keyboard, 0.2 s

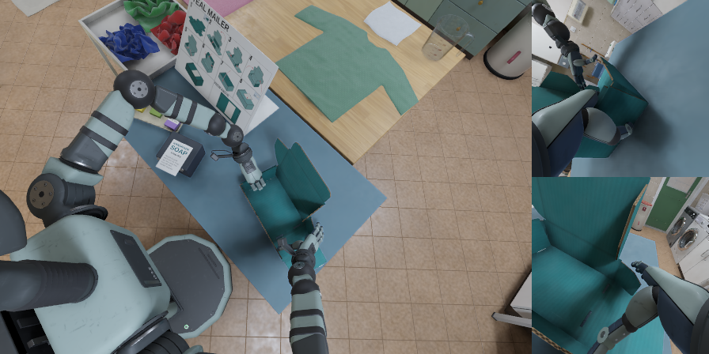R 149 896 116, -36 87 35, 86 16 49, 81, tips 12 -31 89, 23 120 82, 3 128 86, -15 122 82. L 10 936 310, 19 98 -4, -48 13 87, 17, tips 14 -30 102, 18 -60 104, 3 -59 104, -11 -61 102. Base. Camera 1814, 5 94 33, 100 -6 0

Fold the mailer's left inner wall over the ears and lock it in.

R> a3 f2 s6 L> f1 w1 i2 l5 x3 middle 1 1 0
